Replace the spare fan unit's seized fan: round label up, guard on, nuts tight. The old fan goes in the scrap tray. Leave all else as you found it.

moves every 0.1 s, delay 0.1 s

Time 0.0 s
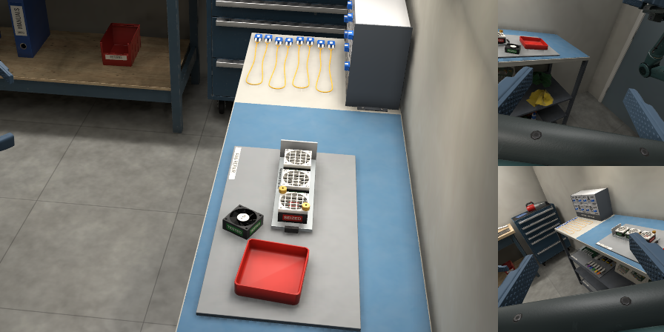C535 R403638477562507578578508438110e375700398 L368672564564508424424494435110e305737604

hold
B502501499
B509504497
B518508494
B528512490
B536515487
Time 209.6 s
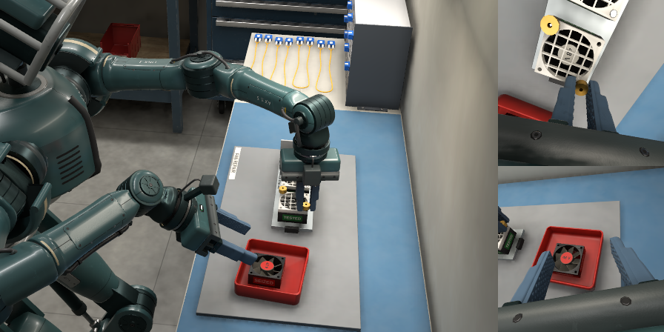C535 R506695472581557511514500401068e416661407 L535714520500600500600500493014e482666574

L500500500501556500500
L500500500501557500500
L500500500500557500500
L500500500501556500500
L500500500501555500500
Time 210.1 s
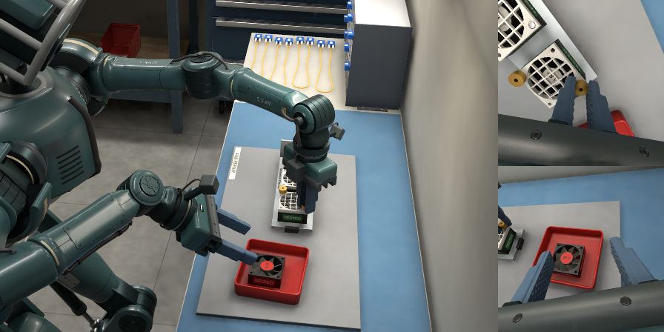C535 R506695472581557511514500401068e416661407 L535714520500600500547500412014e482667574

L500500500501556500500
L500500500500557501500
L500500500501556500500
L500500500501556500500
L500500500500557500500
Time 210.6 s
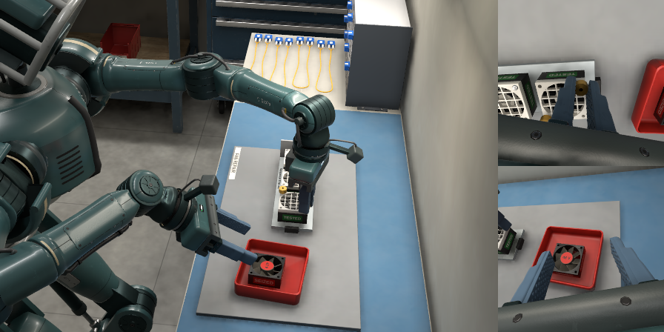C535 R506695472581557511514500401068e416661407 L535714520500600501451501413014e482667574

L500500500500557500500
L500500500501556500500
L500500500501556500500
L500500499501557500500
L500500499500556500500
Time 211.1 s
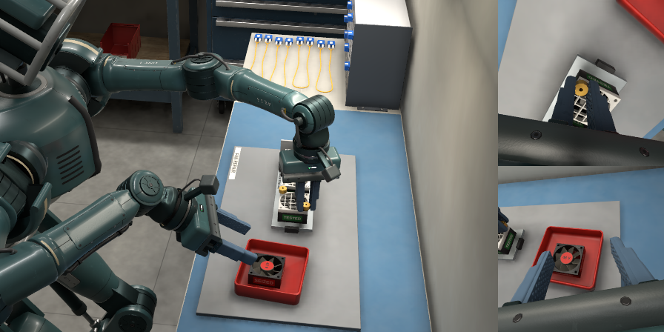C535 R506695472581557511514500401068e416661407 L535714520501600501400501496014e482667574

L500500499500555500500
L500500500500556500500
L500500500500556500500
L500500500500557500500
L500500499500557500500
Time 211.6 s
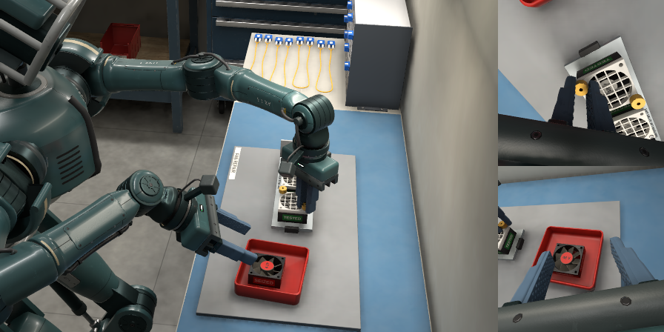C535 R506695472581557511514500401068e416661407 L535714520501600500442500582014e483668574

L500500499501554500500
L500500500501541500500
L500500500500528500500
L500500500500521500500
L500500500500519500500
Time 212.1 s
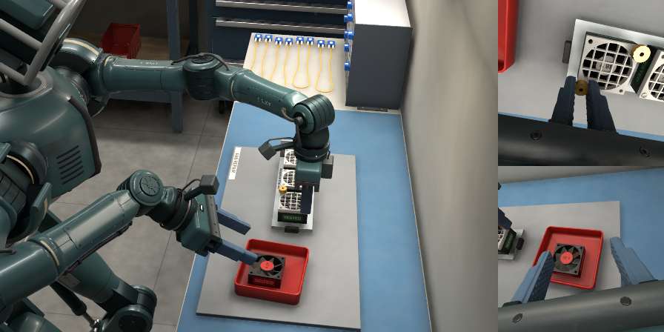C535 R506695472581557511514500401068e416661407 L535714520501600500519500598014e483668574

L500500500500518500500
L500500500500518500500
L500500500500519500500
L500500500500519500500
L500500500500513500500
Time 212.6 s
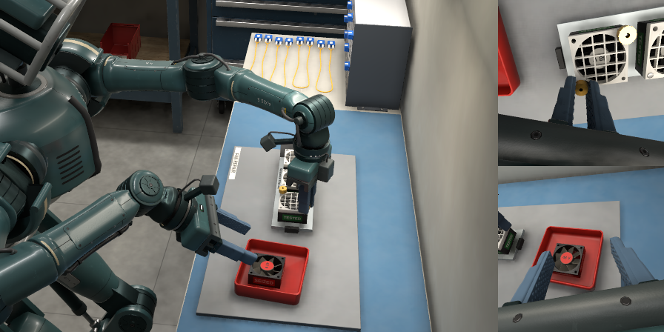C535 R506695472581557511514500401068e416661407 L535714520501600500551500586014e483668574

hold
hold
L500500500500494500510
L500500500500486500508
L500500500500469500500
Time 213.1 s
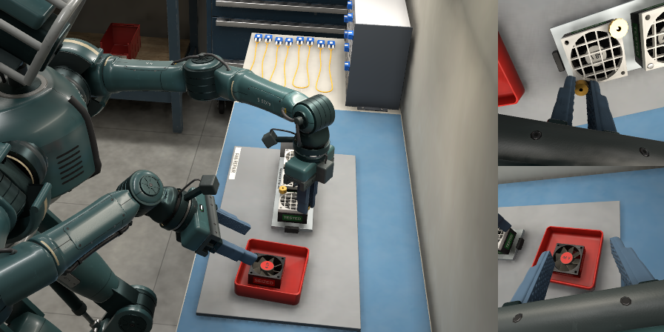C535 R506695472581557511514500401068e416661407 L535714520500600500559500581019e483668574

L500500500500454500500
L500500500500446500500
L500500500500444500500
L500500500500444500500
L500500500499444500500
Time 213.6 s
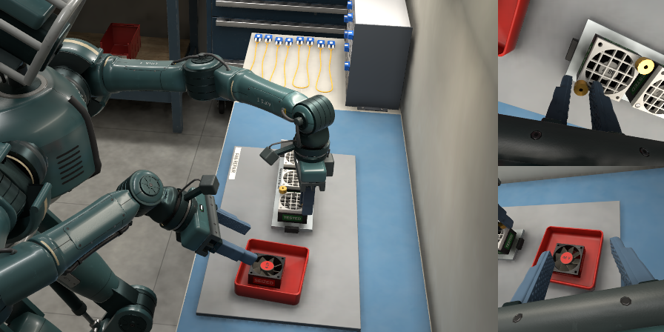C535 R506695472581557511514500401068e416661407 L535714520501600500485500599022e483668574

L500500500499444500500
L500500500500445500500
L500500500500444500500
L500500500500444500500
L500500500500444500500
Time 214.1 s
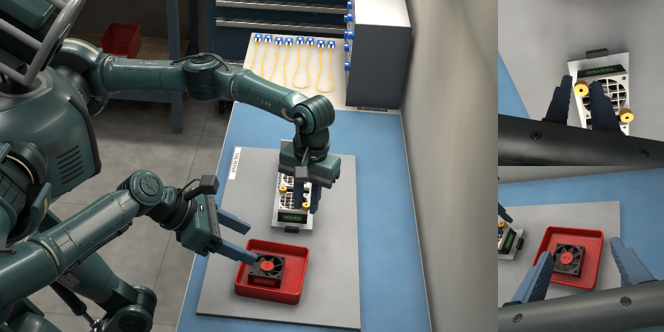C535 R506695472581557511514500401068e416661407 L535714520501600501409500541022e482668574

L500500500500444500500
L500500500500444499500
L500500500500444499500
L500500500499444500500
L500500500499444500500
